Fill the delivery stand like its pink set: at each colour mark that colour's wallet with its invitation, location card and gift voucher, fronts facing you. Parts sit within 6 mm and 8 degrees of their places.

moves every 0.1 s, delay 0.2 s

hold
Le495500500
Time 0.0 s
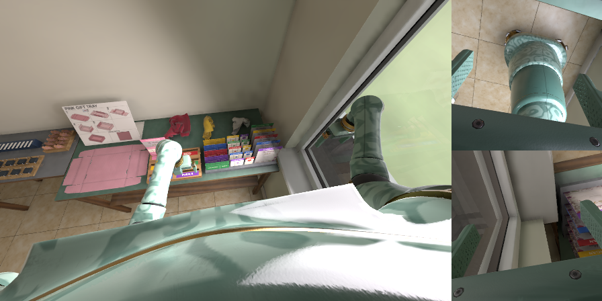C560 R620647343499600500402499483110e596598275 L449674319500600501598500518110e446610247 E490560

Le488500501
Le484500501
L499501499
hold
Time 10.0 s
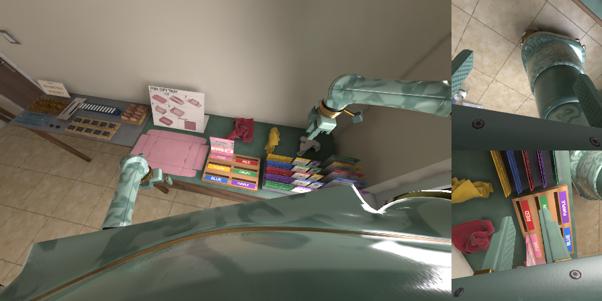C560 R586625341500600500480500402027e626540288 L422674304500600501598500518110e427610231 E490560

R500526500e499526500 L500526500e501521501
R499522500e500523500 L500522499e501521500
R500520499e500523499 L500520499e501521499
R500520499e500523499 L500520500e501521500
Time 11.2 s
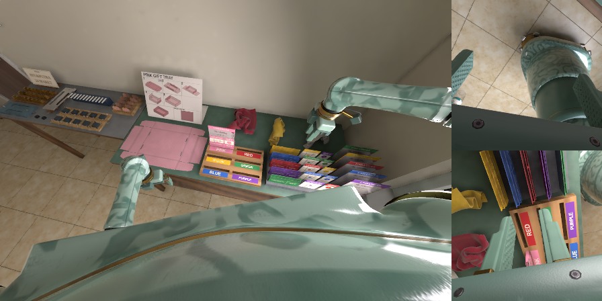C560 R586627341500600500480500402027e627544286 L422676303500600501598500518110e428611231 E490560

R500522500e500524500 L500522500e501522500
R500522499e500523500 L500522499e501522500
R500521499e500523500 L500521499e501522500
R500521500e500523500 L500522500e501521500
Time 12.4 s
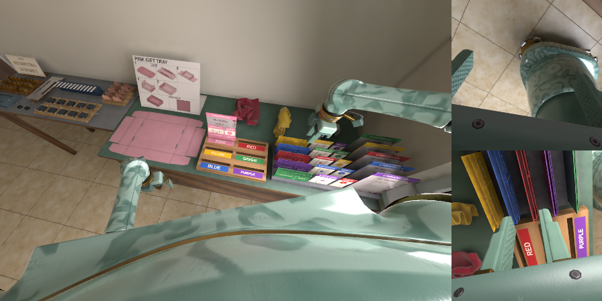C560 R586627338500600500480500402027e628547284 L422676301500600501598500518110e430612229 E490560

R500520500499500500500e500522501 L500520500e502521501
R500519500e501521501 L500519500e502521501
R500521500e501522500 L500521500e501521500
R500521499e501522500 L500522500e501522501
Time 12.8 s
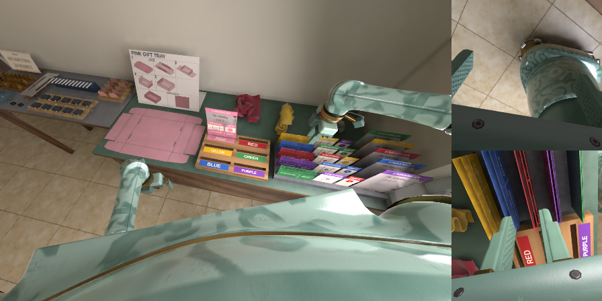C560 R587627337500600500480500402027e628546282 L422676299500600500598500518110e431612227 E490560

R500521499e501522500 L501521500e502522501
R500520500e501522500 L501520500e502522500
R500520500e501522500 L500520499e503522500
R500518500e502521499 L499518499e503522500
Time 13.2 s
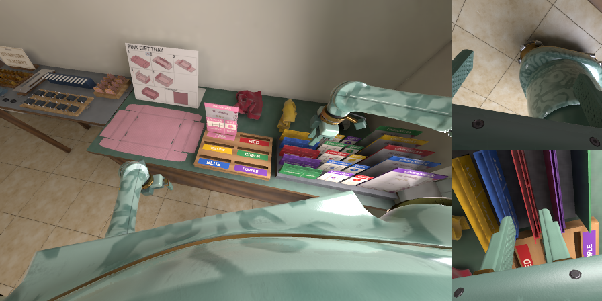C560 R587627335500600499480499402027e629546281 L423675297500600500598500518110e432612226 E490560

R500515499e502519499 L499515500e504521500
R500510499e502514499 L500511500e503515501
R500506500501500500500e501509499 L501506500e503508501
Le502503501
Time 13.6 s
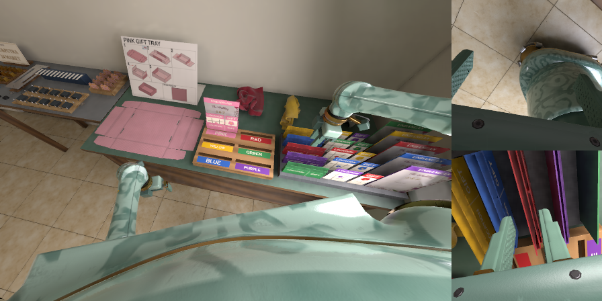C560 R587625333500600500480500402027e630547278 L423674295500600501598500518110e434612223 E490560

hold
hold
E499499
E483491
E456477
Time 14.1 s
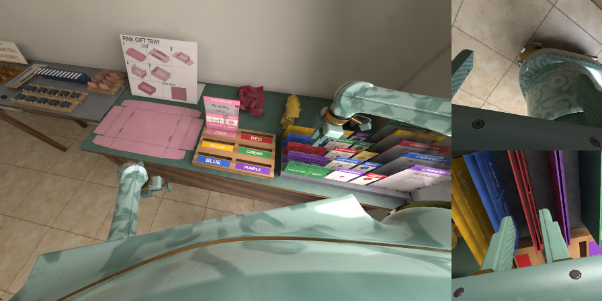C560 R588625332500600500480500402027e630548277 L423673295500600500598500518110e435613223 E490560

E429462
E418456
E430462
hold
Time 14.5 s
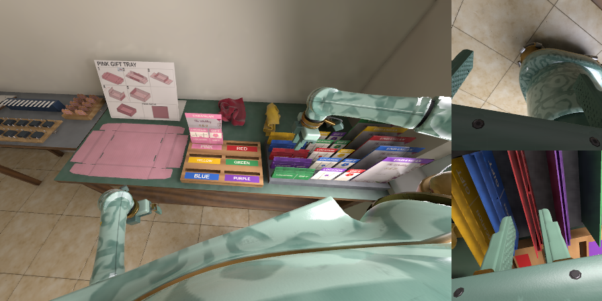C554 R568626345500600500498500400027e620549299 L413675278500600500593500536110e438615209 E479554

hold
hold
hold
L500501500
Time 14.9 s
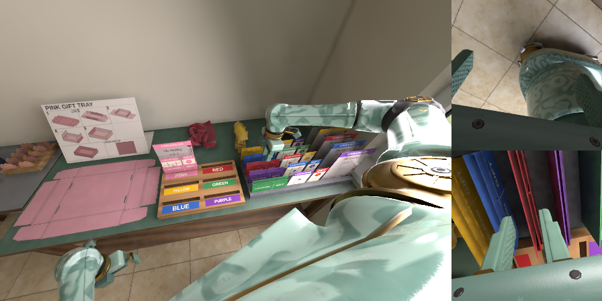C548 R544629354500600500517500402027e604552319 L406677258500600500585500553110e443617196 E468548

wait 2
R498511498
R497521497500499500500
R497523497
R498519499
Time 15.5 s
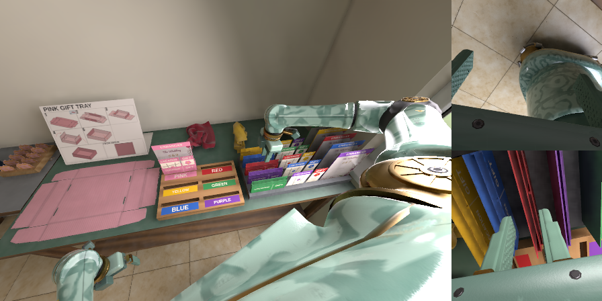C548 R544630354500600500518500402027e604552320 L405677258500600500585500553110e443617196 E468548

R500520500
R500522499
R500521499
R500516500
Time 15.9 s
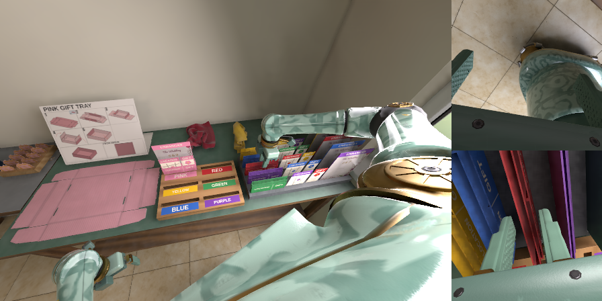C548 R543639354500600500518500402027e601556321 L405677258500600500585500553110e443617196 E468548

R500510500
R501505500
hold
hold
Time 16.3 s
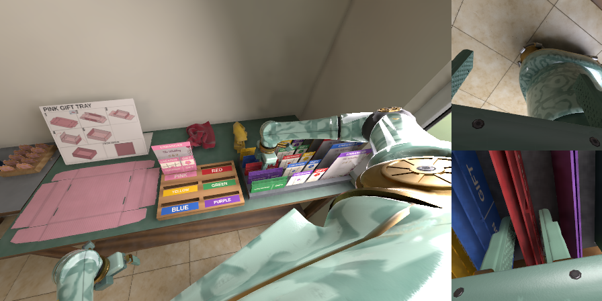C548 R543646353500600500518500402027e600559321 L406677258500600500585500553110e443617196 E468548

R500500500500500500497
hold
R500500500500500500497
hold
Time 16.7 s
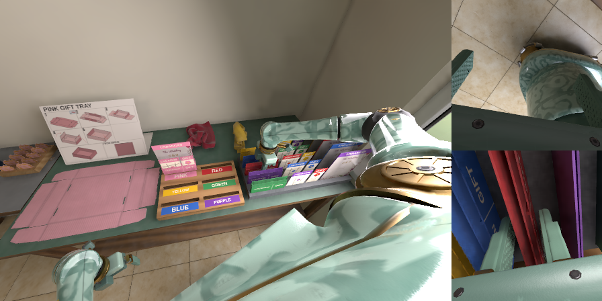C548 R543647354500600500518500402024e600559321 L406677258500600500585500553110e443617196 E468548

R500501499501500500497
hold
R500500499500500500497
R500500500
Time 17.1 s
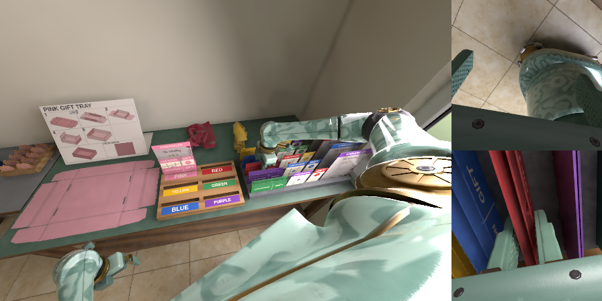C548 R543646354500600500518500402018e600559321 L406677258500600500585500553110e443617196 E468548

R500500500500500500497
hold
R500500500500500500497
hold
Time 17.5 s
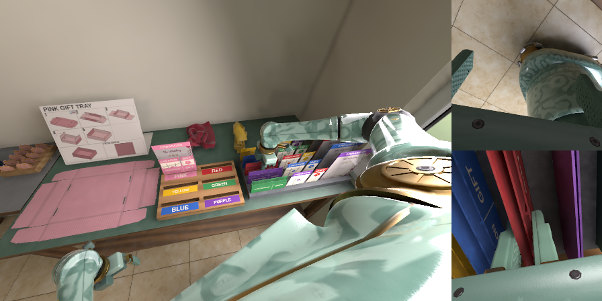C548 R543647354500600501518501402013e600559321 L406677258500600500585500553110e443617196 E468548

R500498500
R500487500
R499473500
R497458500
R492450501501500500500
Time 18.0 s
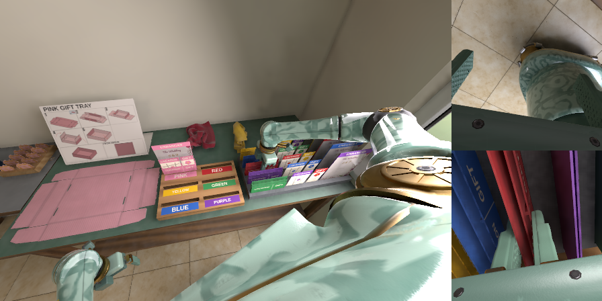C548 R543644353500600500518500402013e600558321 L406677258500600500585500553110e443617196 E468548

R481450502502500500500
R470454504503500500500
R458464505504500499500
R450475506505500499500
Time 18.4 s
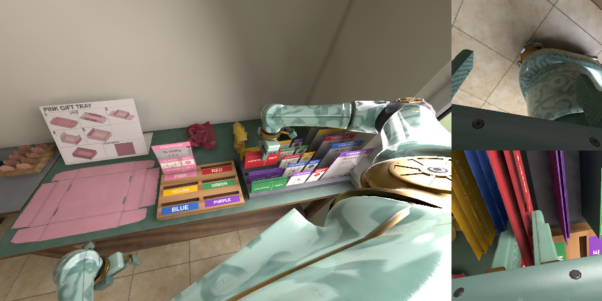C548 R539625354500600502518502402013e602552321 L405677258500600500585500553110e443617196 E468548

R445486506506500499500
R443494506506500500500
R443502506506500500500
R445510506506500500500
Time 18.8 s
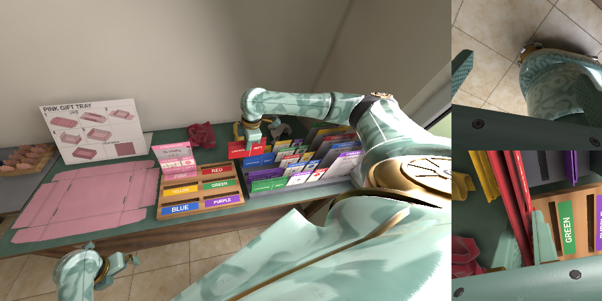C548 R520614356501600509518509402013e589554330 L406677258500600500585500553110e443617196 E468548

R452522506506500500500e454515508
R460534505505500500500e460518503
R473541503504500500500
R485541501
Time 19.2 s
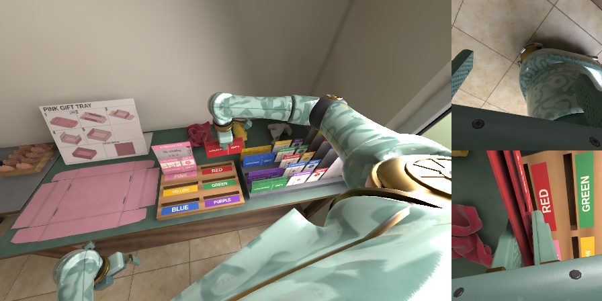C548 R497617359501599517518517403013e568560336 L406677258500600500585500553110e443617196 E468548

R495532500
R500521500501500501500
R501511500
hold
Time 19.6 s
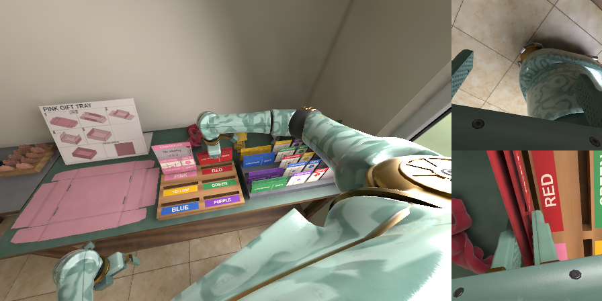C548 R489632360502598520518519404013e558568334 L406677258500600500585500553110e443617196 E468548

hold
hold
R502506499
R502511499
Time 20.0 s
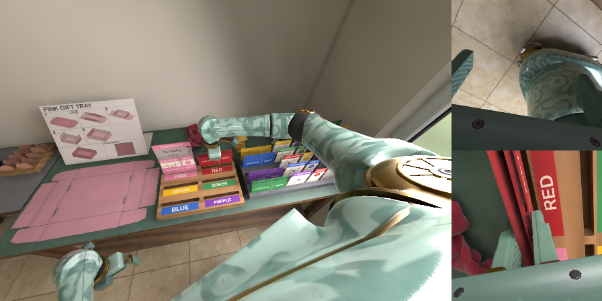C548 R488636360501598521518520404013e558569334 L406677258500600500585500553110e443617196 E468548

R501510499
R501507498
R501504498501500501500
R500502497500500501500
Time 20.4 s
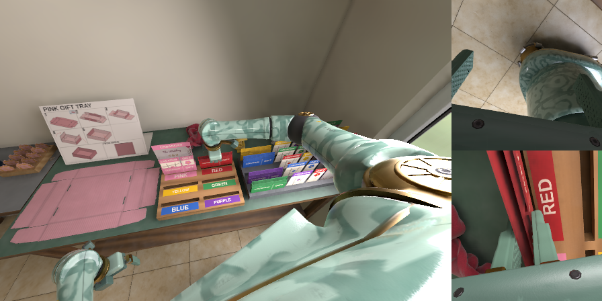C548 R489639360501598521518520404013e558571333 L406677258500600500585500553110e443617196 E468548

R499503499497500500500
R497505502493500499500
R498507505490499500500
R500508506489499501500
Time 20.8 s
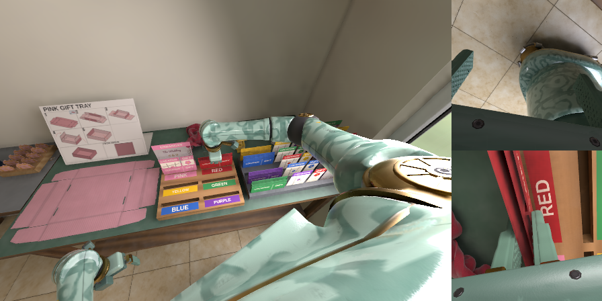C548 R489640359501598520518519404013e558571333 L405677258500600500585500553110e443617196 E468548

R502509506491500501500
R501509505492500501500
R500507503495500501500
R501505501497500501500
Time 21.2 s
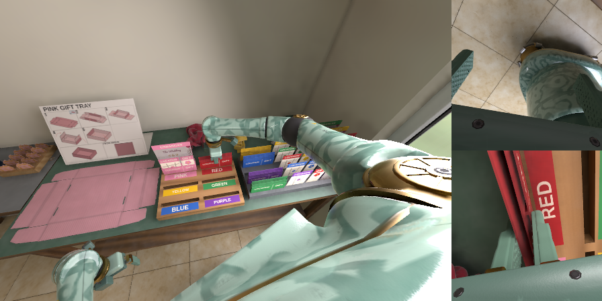C548 R489644362500600504519504402013e555572333 L405677258500600500585500553110e443617196 E468548

R501503500
hold
hold
R500500500
